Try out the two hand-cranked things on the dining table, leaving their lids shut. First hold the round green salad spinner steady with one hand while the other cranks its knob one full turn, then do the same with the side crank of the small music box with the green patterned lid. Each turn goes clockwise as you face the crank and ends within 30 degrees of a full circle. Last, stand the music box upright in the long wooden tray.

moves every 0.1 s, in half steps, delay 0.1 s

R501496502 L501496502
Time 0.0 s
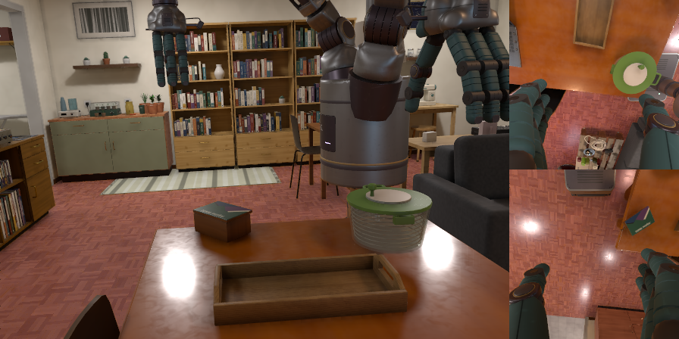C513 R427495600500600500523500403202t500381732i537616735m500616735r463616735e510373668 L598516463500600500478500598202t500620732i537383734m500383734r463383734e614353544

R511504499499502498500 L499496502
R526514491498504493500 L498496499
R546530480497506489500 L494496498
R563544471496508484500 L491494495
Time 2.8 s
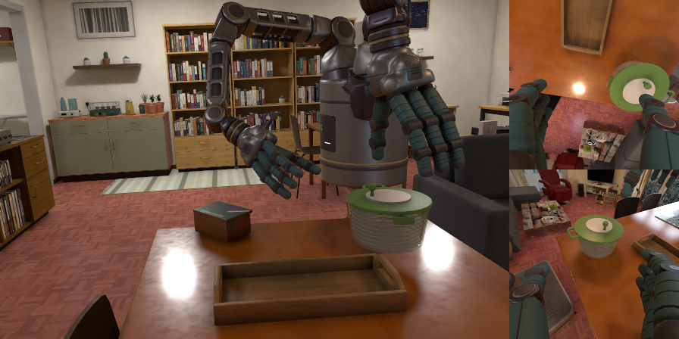C513 R536575544578545456454494412202t500381732i537616735m500616735r463616735e479448652 L581544472516598494478509597202t500620732i537383734m500383734r463383734e591363531

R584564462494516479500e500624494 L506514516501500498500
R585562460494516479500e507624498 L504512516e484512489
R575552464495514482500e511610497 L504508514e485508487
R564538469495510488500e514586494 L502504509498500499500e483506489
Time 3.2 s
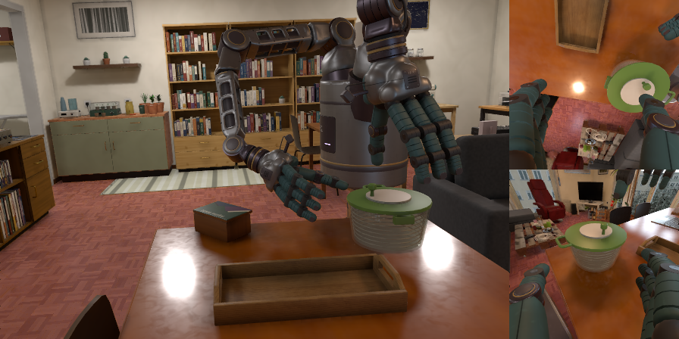C513 R553587535580530448446499416202t500381732i537616735m500616735r463616735e481472650 L581547474517598494478509597202t500620732i537383734m500383734r463383734e589364531

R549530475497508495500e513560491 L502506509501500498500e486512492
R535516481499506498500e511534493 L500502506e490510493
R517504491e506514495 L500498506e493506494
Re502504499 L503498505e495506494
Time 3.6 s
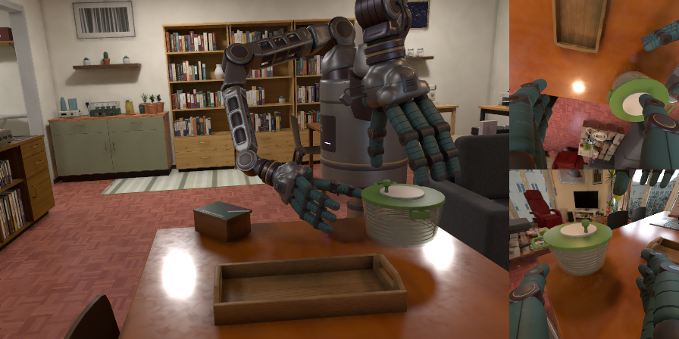C513 R561592531579527445443500418202t500381732i537616735m500616735r463616735e483481648 L581549476518598495478509597202t500620732i537383734m500383734r463383734e588365530

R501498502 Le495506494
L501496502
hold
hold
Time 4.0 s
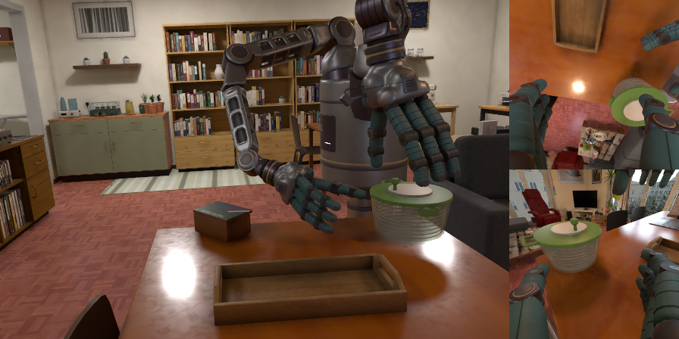C513 R561592531579527445443500418202t500381732i537616735m500616735r463616735e483481649 L582549476518598495478509597202t500620732i537383734m500383734r463383734e588365530

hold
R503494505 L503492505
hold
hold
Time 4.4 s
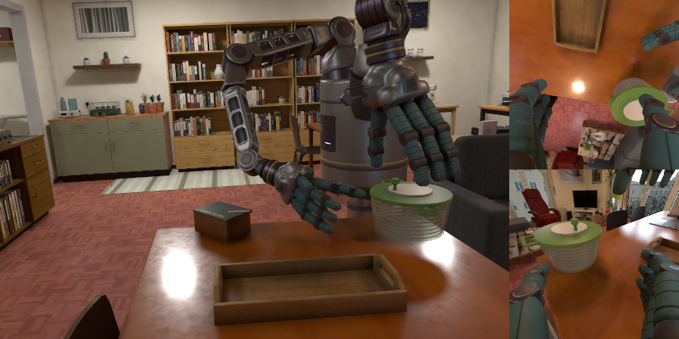C513 R561591531579527445443500418202t500381732i537616735m500616735r463616735e483480649 L582549476518598495478509597202t500620732i537383734m500383734r463383734e588365530

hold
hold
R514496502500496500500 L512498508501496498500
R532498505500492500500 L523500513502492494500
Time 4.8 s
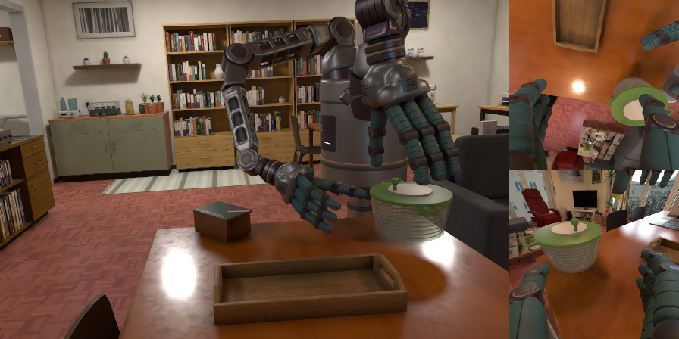C513 R561591531579527446443500418202t500381732i537616735m500616735r463616735e483480648 L582549476519598495478509597202t500620732i537383734m500383734r463383734e588365530

R558500509500486500500 L542506521503488490500
R578502513500482500500 L559510528504482487500
R594506507500480500500 L569512535505478485500
R597510497499484502500 L573512536505478483500
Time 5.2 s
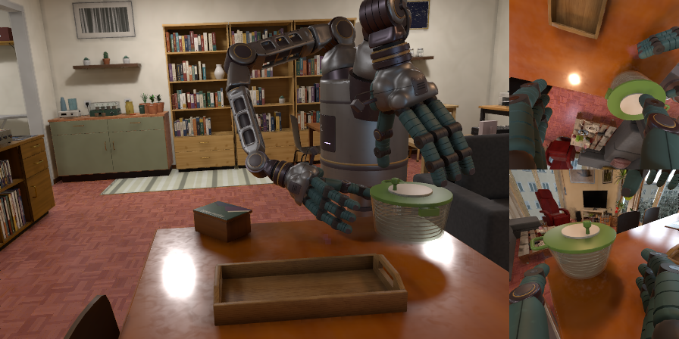C513 R576593533585527455454500411202t500381732i537616735m500616735r463616735e487481640 L593551481527596501466509594202t500620732i537383734m500383734r463383734e585367529

R585512488499490502500 L564510531505480485500
R566512482500496500500 L551508526504484487500
R542510483 L536504519503488490500
R526506489 L523502513502494492500
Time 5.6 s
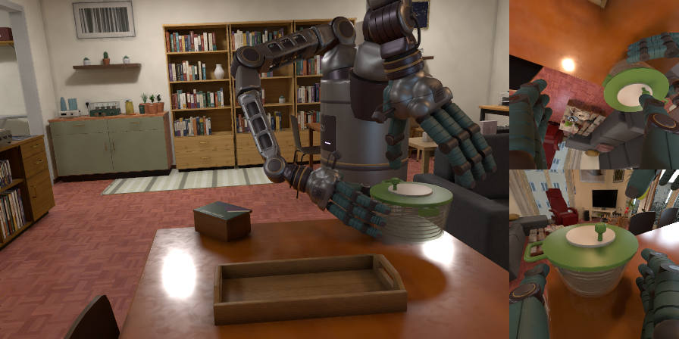C513 R591596530588527460458500409202t500381732i537616735m500616735r463616735e494486633 L604553487535593507456510589202t500620732i537383734m500383734r463383734e581370527

R512500495
L503498505501500498500
L501496502
hold
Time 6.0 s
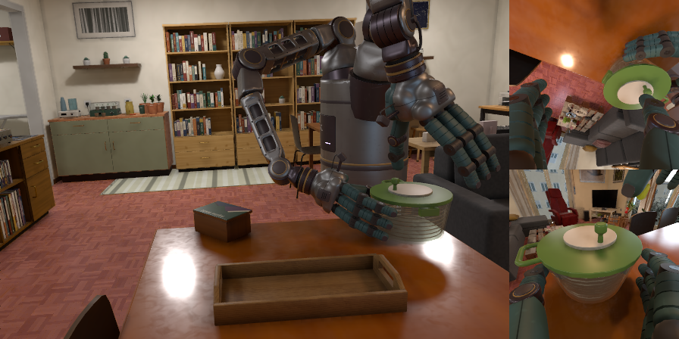C513 R592596529587527460458500409202t500381732i537616735m500616735r463616735e494486632 L606554488537593508455510589202t500620732i537383734m500383734r463383734e580371526

hold
L501496502
R501496502t500505500i500495500m500495500r500495500
Rt500511500i500489500m500489500r500489500 L503500503
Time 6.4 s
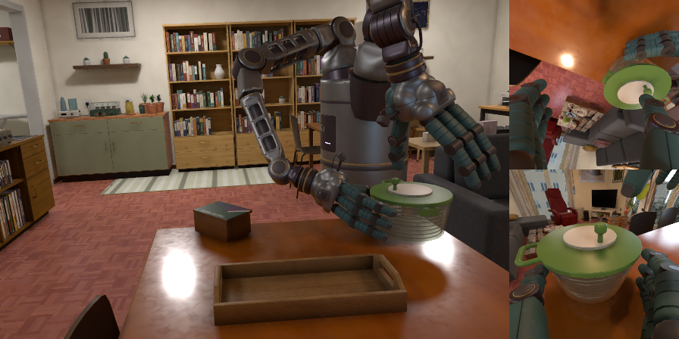C513 R592596529587527459458500409202t500382732i537615735m500615735r463615735e494486632 L606554487537593508455510589202t500620732i537383734m500383734r463383734e581371526

Rt500511500i500489500m500489500r500489500 L505504504
Rt500510499i500489499m500489499r500489499 L507506504
Rt500496500i500489500m500489500r500489500 L505506504
Rt500494500i500495500m500489500r500489500 L505506504
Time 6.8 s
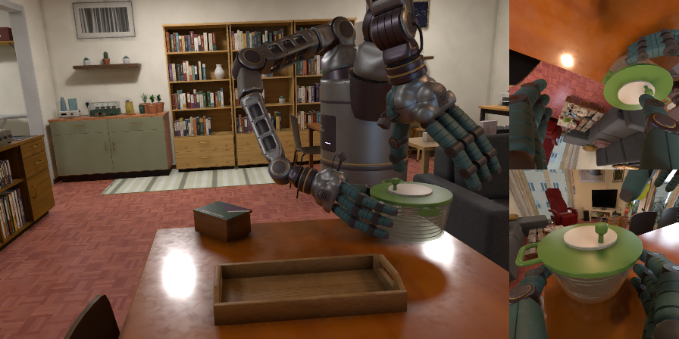C513 R592596529587527459458500409181t500390731i537602734m500600735r463600735e494486632 L607556488537593508455510589202t500620732i537383734m500383734r463383734e580372525

Rt500500501i500499500m500501500r500501500 L505506504
Rt500508502i500498501m500502501r500502501 L505504504
Rt500513503i500496502m500500501r500500501
Rt500512503i500494502m500496501r500496501
